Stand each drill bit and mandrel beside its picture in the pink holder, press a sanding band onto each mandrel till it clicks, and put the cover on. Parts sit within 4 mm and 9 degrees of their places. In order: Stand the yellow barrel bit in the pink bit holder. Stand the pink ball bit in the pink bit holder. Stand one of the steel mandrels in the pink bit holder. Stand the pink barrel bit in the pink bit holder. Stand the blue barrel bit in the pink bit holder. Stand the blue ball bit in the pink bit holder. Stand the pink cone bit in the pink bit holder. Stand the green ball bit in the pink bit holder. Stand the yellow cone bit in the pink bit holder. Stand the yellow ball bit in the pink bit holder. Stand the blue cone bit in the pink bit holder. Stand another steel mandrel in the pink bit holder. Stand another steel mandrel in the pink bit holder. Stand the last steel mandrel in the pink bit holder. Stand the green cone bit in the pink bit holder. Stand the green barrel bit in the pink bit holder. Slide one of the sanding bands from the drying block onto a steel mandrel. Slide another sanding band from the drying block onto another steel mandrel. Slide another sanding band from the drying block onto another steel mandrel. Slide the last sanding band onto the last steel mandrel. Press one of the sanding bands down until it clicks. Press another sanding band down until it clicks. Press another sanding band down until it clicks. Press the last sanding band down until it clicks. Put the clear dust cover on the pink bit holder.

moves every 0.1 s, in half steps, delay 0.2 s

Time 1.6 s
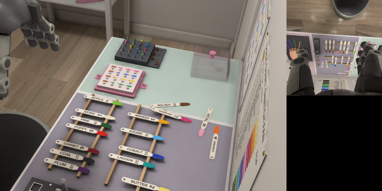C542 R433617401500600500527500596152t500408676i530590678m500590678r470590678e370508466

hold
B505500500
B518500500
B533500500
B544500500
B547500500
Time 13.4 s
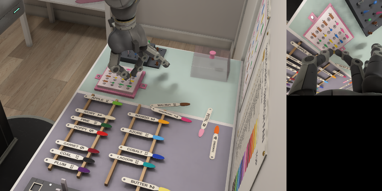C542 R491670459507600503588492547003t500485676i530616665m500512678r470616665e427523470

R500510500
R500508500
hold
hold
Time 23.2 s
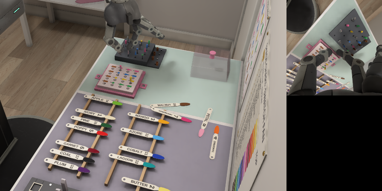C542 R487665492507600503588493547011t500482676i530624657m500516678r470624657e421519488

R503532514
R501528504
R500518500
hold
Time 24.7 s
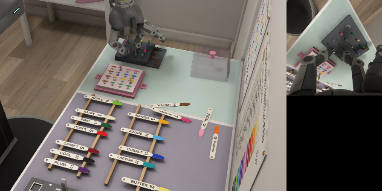C542 R489672496507600503588492547011t500482676i530624657m500516678r470624657e427523490

Rm500494499
R500494500t500503499i500498502m500495498r500498502
R500480500i500495504r500495504
R497462497i500495505m500496498r500495505
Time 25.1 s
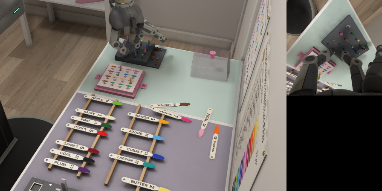C542 R489672496507600503588492547003t500486677i530624657m500512679r470624657e427523490

R492444490i500494505r500494505
R479446471
R459466445500500500500i500498501r500498501
R450490431i500498501r500498501
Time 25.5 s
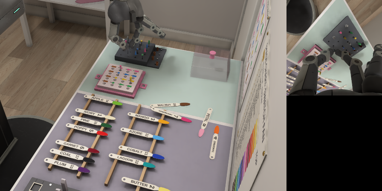C542 R488663495507600504588492547002t500486677i530619662m500512679r470619662e419517488

R452504432
R463518449
R477530472
R492534488
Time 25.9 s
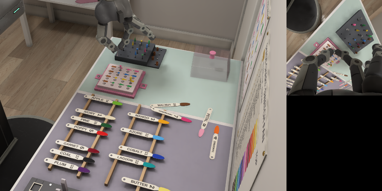C542 R479661482508600504588491547002t500486677i530616664m500512679r470616664e413514482

R496528495
R499518498
hold
hold
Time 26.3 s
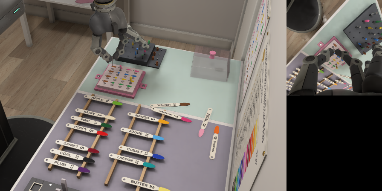C542 R476668478507600504588492547002t500486677i530616664m500512679r470616664e417516480

hold
hold
R495500498
R490500495
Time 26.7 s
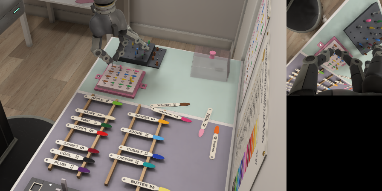C542 R476668478507600503588492547002t500486677i530616664m500512679r470616664e418516480

hold
hold
hold
hold
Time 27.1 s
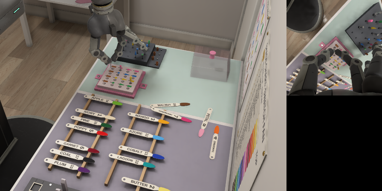C542 R475668478507600503588492547002t500486677i530616664m500512679r470616664e417516479

R504500499
R510502499
R510502499
R506502500
R502502499
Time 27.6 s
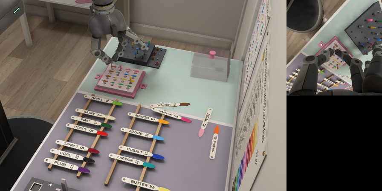C542 R476668478507600503588492547002t500486677i530616664m500512679r470616664e418516479

R500506500
R500510500
R498512501
R498512501
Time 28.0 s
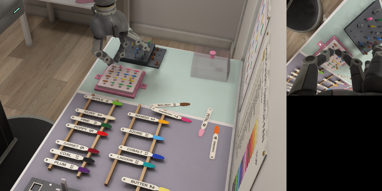C542 R477669478507600503588492547002t500486677i530616664m500512679r470616664e419517479

R498510501
R498510501
hold
hold
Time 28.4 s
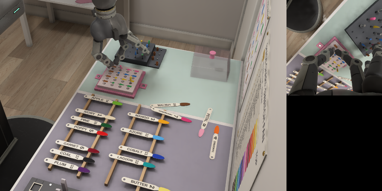C542 R476672478507600503588492547002t500486677i530616664m500512679r470616664e421518479

hold
Rt500502499m500497499
Rt500501500m500499500
Rt500499500m500501500
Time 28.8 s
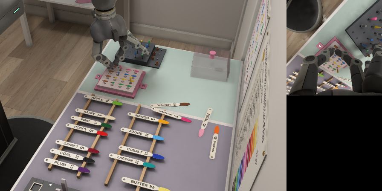C542 R476672478507600503588492547002t500486677i530616664m500512679r470616664e421518479

Rt500498500m500502500
Rt500496500m500503500
Rt500495500m500504500
Ri500504497m500503499r500504497
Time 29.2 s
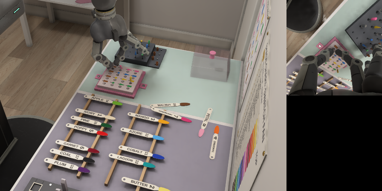C542 R476672478507600503588492547006t500484677i530616664m500514679r470616664e421518479

Rt500498499i500507495r500507495
Ri500507494m500500499r500507494
Ri500505496r500505496
R500498500
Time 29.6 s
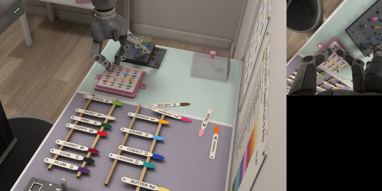C542 R476672478507600503588492547012t500481676i530621660m500517678r470621660e421518479

R500488500i500502498r500502498
R501476504
R505464520
R512462538
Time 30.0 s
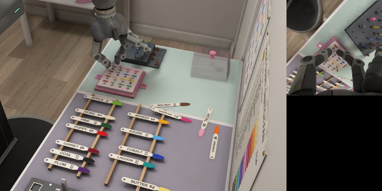C542 R476670478507600504588492547012t500481676i530624657m500516678r470624657e419517479

R519474565
R526490586
R529500594e514512550
R526502591e514514550
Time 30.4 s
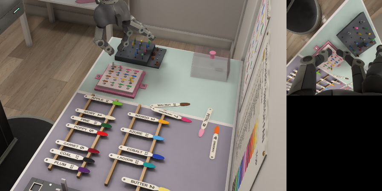C542 R480664491507600503588492547012t500481676i530624657m500516678r470624657e417516486

R522506579e515516541
R518514564e518518532
R515524541502498499500e523520522
R507532519
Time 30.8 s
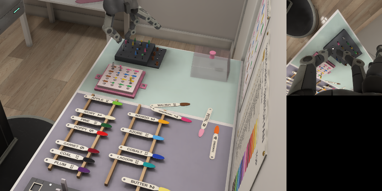C542 R485666509507600503588493547012t500481676i530624657m500516678r470624657e420519496

R502530506
R500522500
R500510500
hold
